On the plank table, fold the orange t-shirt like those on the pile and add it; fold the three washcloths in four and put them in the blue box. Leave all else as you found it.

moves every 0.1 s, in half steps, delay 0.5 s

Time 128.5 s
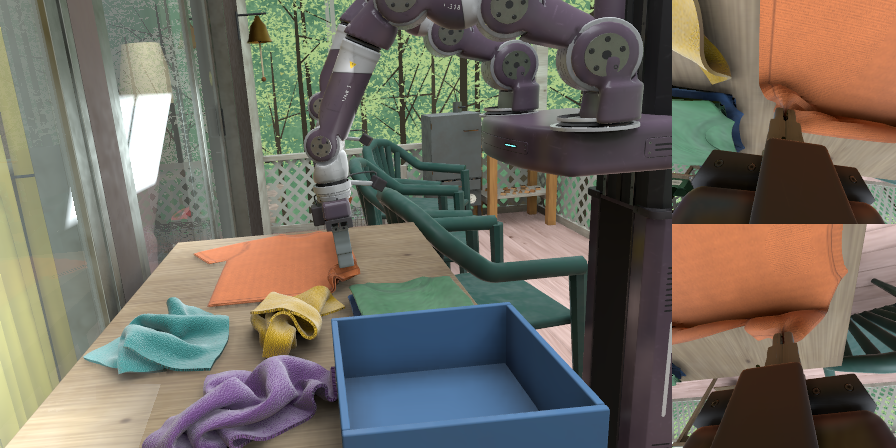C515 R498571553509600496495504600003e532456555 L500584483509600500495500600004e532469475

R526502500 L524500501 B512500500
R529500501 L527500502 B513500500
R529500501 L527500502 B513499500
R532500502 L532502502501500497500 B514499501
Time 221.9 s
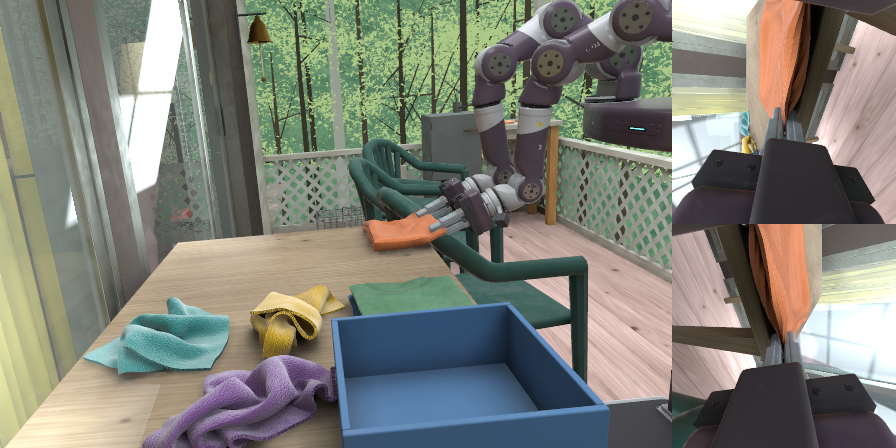C515 R548586572409540491460408496008e600494577 L550586539408540500540592500008e617497528

R502456499500500488500 L502456499500500488500
R502454496501500490500 L503454498500500488500
R507452493501500490500 L507452493500500488500
R508450490501500490500 L508452490501500490500
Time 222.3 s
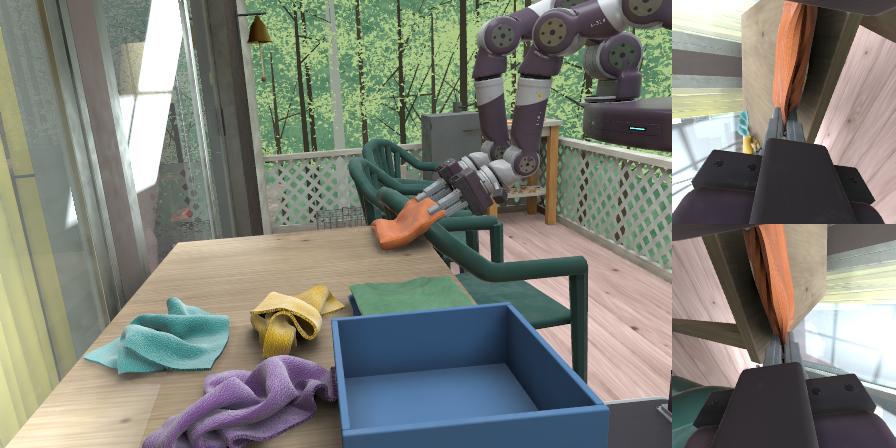C515 R548576572413549492451413495007e601479577 L550576539413549500549587500008e617483526

R510452489501500490500 L510452489501500490500
R508452490502500492500 L510452489499500491500
R509452488500500493500 L510452489499502491500
R516462481499498491500 L516462481499502491500
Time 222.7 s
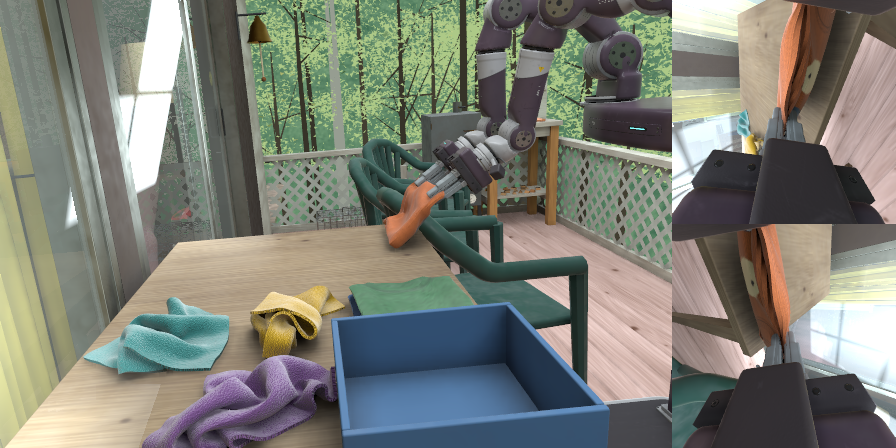C515 R548566572418556492444417494007e606465576 L550566539417556500556583500008e619470523

R524474471501498490500 L524474471499504491500
R530480465501498490500 L530480465501504490500
R532482461501498490500 L531482462501504490500
R531482462501498490500 L534482463499504491500
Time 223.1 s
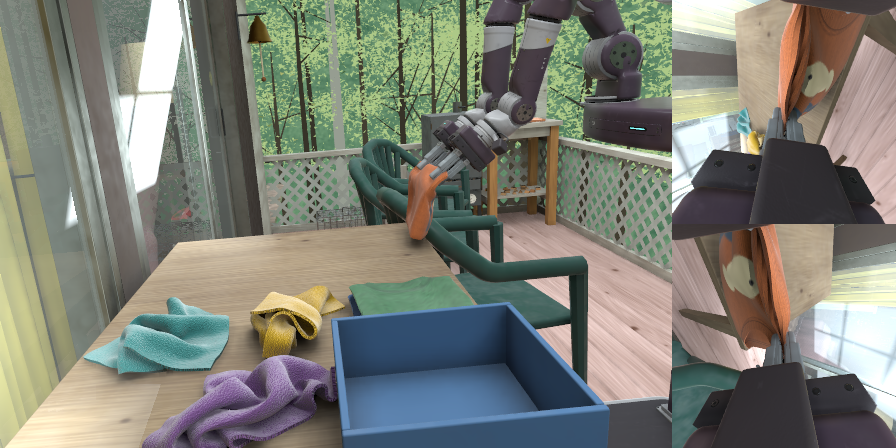C515 R550555570422562493438422494007e612452574 L552555537422562500562578500008e622457518

R530482465502496492500 L532482464499504491500
R520488476501498494500 L521488477500502493500
R508496490 L508498490
R502502499499500498500 L501502497499500498500
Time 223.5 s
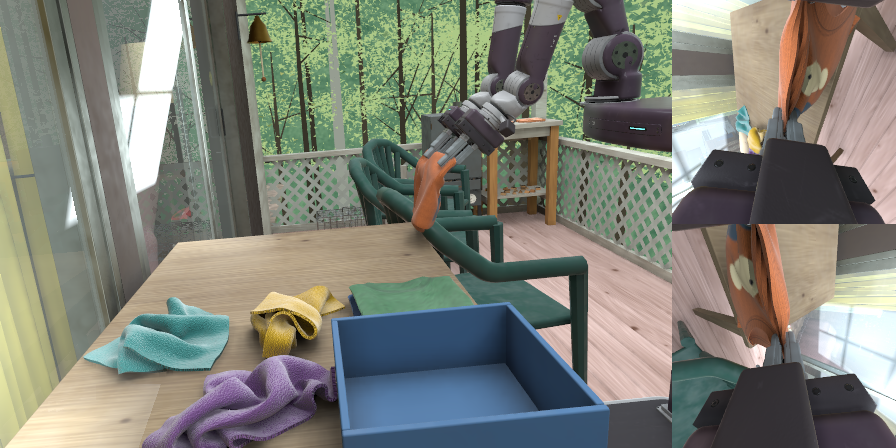C515 R555548564427567492433426493007e619444570 L557548531426567503567574498008e626448512

L500502500
hold
hold
R512492485500498496500 L513494487498502497500
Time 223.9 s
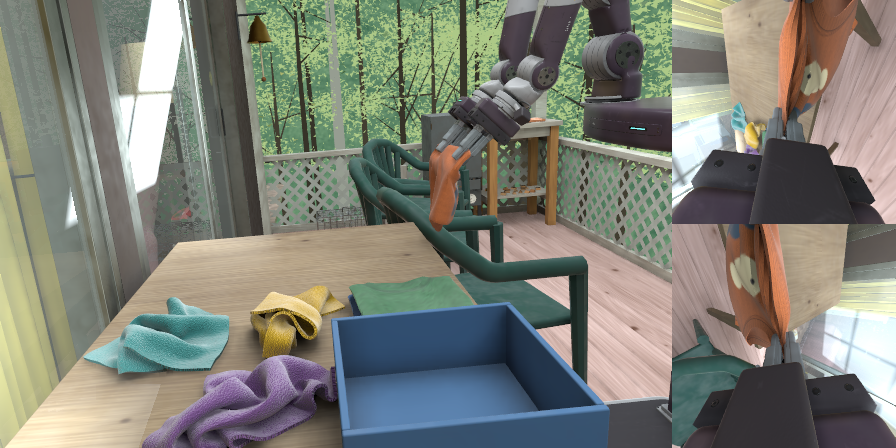C515 R561544557431572492429430491007e625438566 L563544525430571505571570496008e630441506

R525484473500496493500 L525486473498504492500
R536486466503494489500 L536486466499504487500
R538492467504492483500 L538492467499506484500
R538496470503490482500 L536496471497508483500
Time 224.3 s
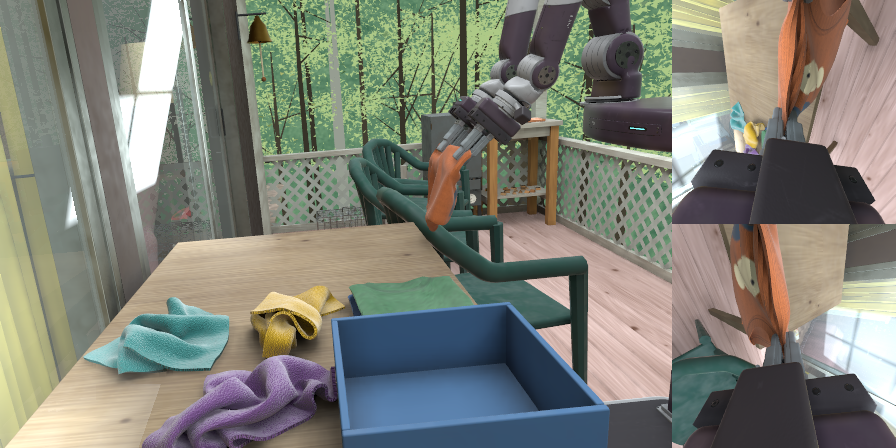C515 R561545557431572492429431491007e625438566 L563544524431572505572570496008e630441505

R538496470503490482500 L537498472496508482500
R538496470503490482500 L539496471497508480500
R538496470501490483500 L538496470500508481500
R538496467497490480500 L538496470504510479500
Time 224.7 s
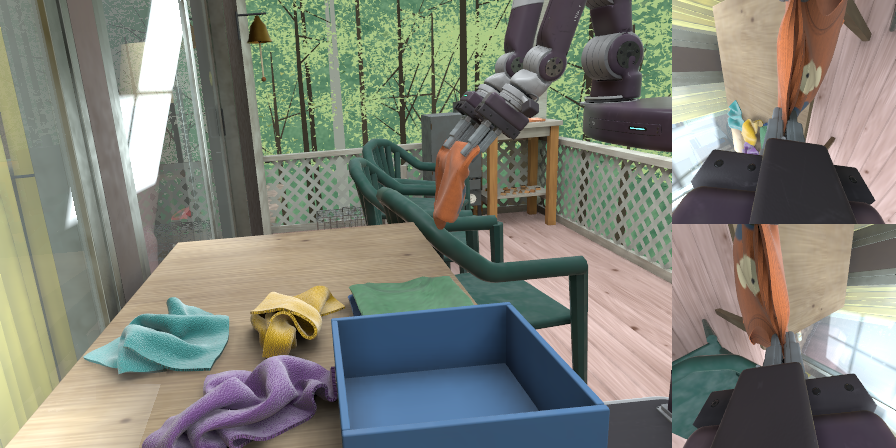C515 R565542552435575491426434489007e630435564 L567542520435576505575566493008e633437501

R536496471496490479500 L535496474506508480500
R527498483498494482500 L526500482504502483500
R517500494501500486500 L515500491501498486500
R510500496501504486500 L509504495499496487500
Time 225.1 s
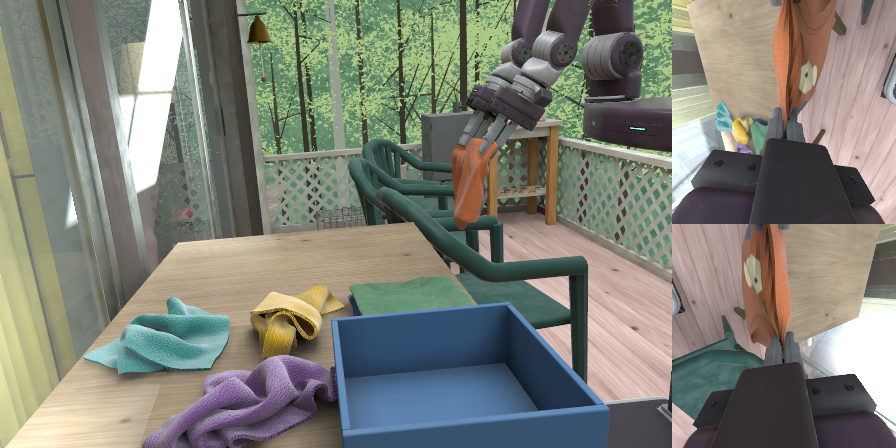C515 R573541546446583489419445482007e635431562 L575540514445583507582555487008e637432495

R509500495501506483500e500500496 L505506497498496489500e483492503
R513502494504506483500
R512500497503504489500 L504502500499498498500
hold
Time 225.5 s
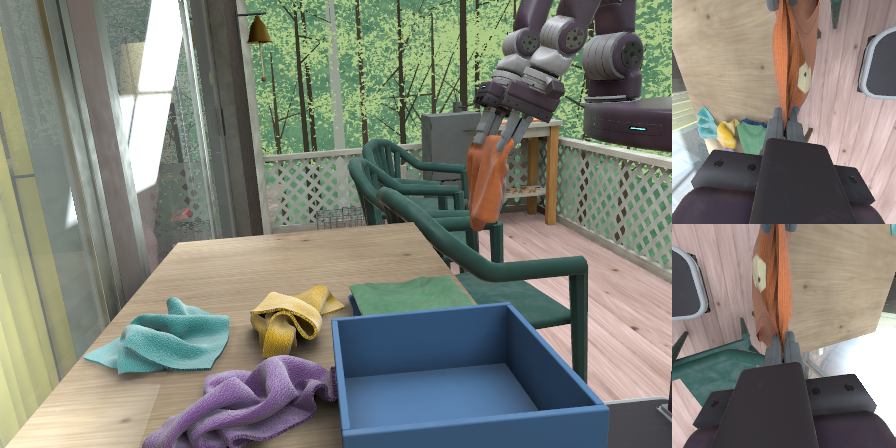C515 R580540541458590485413456477007e639429563 L582539508457589513588545485008e642429489

hold
hold
hold
R502502499
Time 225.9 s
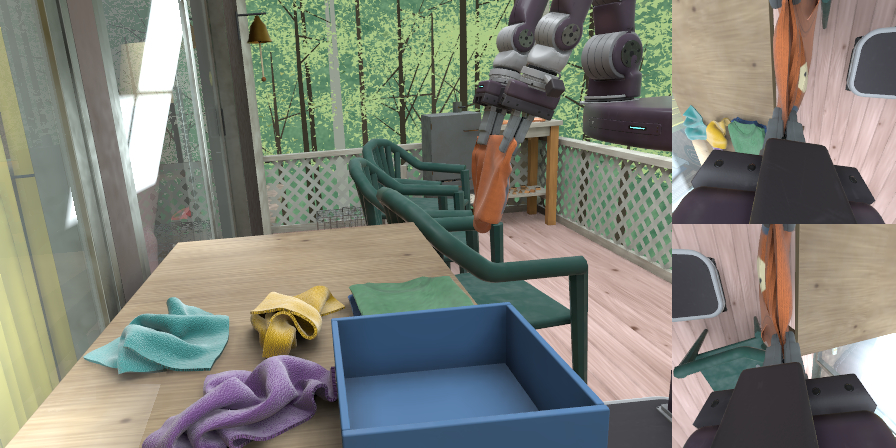C515 R582540540468594487408466480007e638429562 L583539508463592512591538486008e637426490

hold
hold
hold
hold
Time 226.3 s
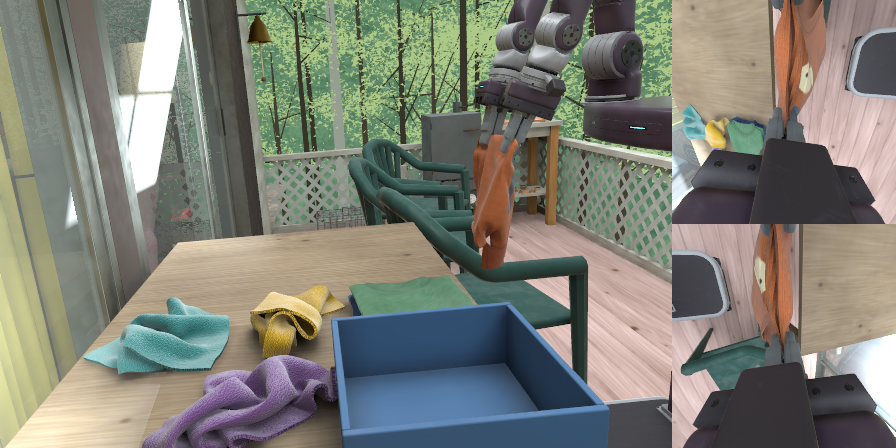C515 R583540540470595488407468481007e638429562 L584539508463592511591538487008e637426490

hold
hold
hold
hold
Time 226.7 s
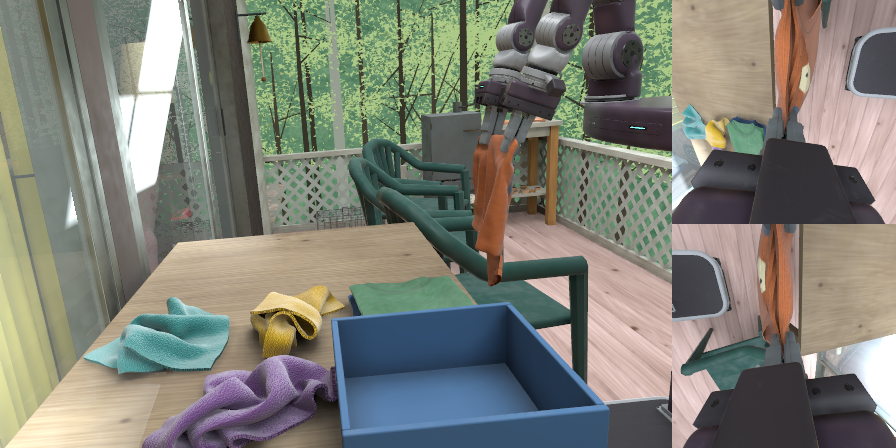C515 R583540540470595488407468481007e638429562 L584539508463592511591538487008e637426490

hold
hold
hold
hold
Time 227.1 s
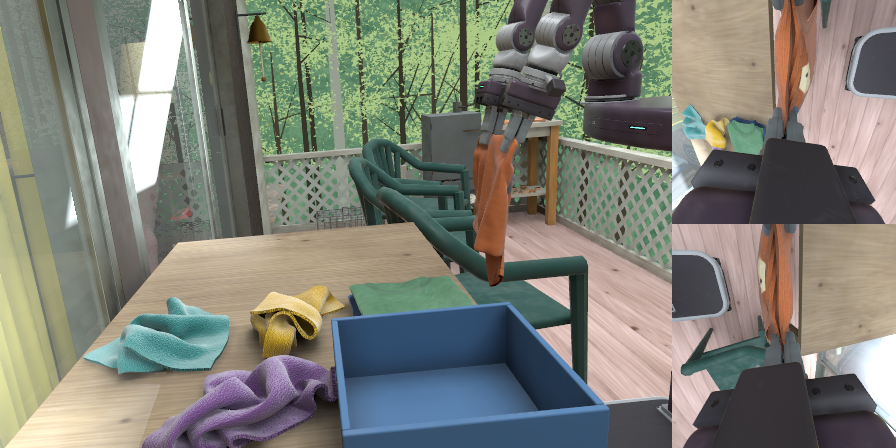C515 R583540540470595488407468481007e638429562 L584539508463592511591538487008e637426490

hold
hold
hold
hold
